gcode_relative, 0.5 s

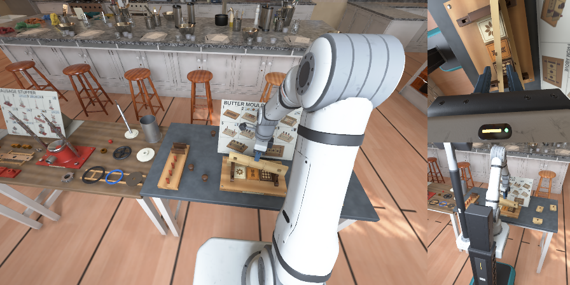R 506 0 967, 0 -1 -100, 97 -25 0, 28. Base. Camera 3 156 1563, 69 6 -72, 8 -100 0

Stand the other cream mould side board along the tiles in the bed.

G91 G1 X0.2 Y0.2 Z-3.9
